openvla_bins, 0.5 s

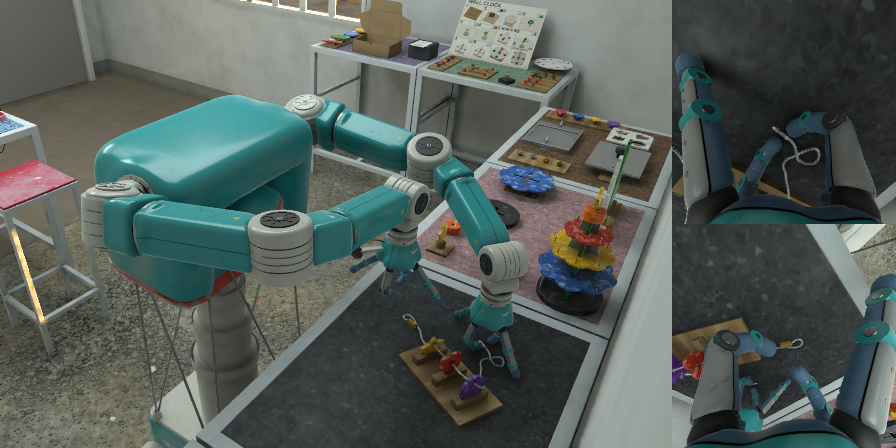R 118 133 1136, -3 85 53, 53 -44 73, 27, tips 0 -20 111, 97 0 108, 0 20 111, -96 0 109. L 302 248 1160, -2 84 54, 90 -22 37, 13, tips 0 13 111, 94 0 111, 0 -13 111, -94 0 111. Base. Camera 817, 3 -85 -53

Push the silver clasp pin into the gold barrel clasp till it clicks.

128 128 128 128 128 128 53 128 128 128 128 128 128 128 128 128 128 128 128 130 132 126 128 128 128 26 128 128 128 127 128 128 128 128 128 129 128 128 128 128 128
